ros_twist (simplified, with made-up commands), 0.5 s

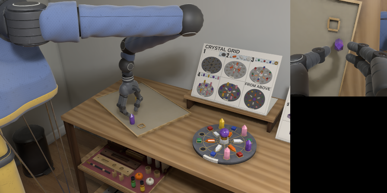R 564 -149 95, -1 -1 -100, -99 16 1, 36, tips 0 -30 177, 15 29 178, -15 29 178. Base. Camera -412 -1238 981, 62 62 -48, 68 -73 -7

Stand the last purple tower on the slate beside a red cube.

twist: {linear: {x: 0.002, y: 0.003, z: -0.062}, angular: {x: 0.00, y: -0.01, z: -0.02}}
gripper: {position: 0.036}
thumb: {thumb_x: 0.000, thumb_y: 0.000, thumb_z: 0.000}
index: {index_x: 0.000, index_y: 0.000, index_z: 0.000}
middle: {middle_x: 0.000, middle_y: 0.000, middle_z: 0.000}
cmd_vel: {linear: {x: 0.000, y: 0.000}, angular: {z: 0.000}}
